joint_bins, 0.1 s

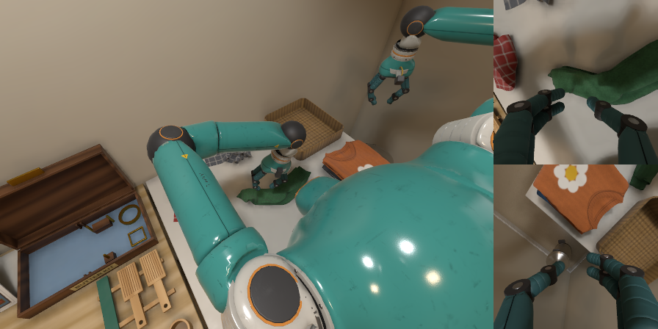R joints 134 113 -120 120 103 -87 -17, 328 -439 1032, 0 -1 -100, 71 70 -1, 32, tips 0 -25 145, 12 24 147, -12 24 147. L joints 102 27 -91 111 -96 90 -12, 349 22 888, 14 27 -95, -45 -84 -30, 32, tips 0 25 145, 12 -24 146, -12 -24 147. Torso joints 474. Base. Camera 1 254 1545, 55 -27 -79, -53 -85 -8

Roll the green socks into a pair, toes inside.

128 128 128 128 128 128 128 63 128 128 128 128 128 128 128 128 128 117 149 137 133 133 111 107 66 128 128 128 128 128 128 128 128 128 128 128 128 128
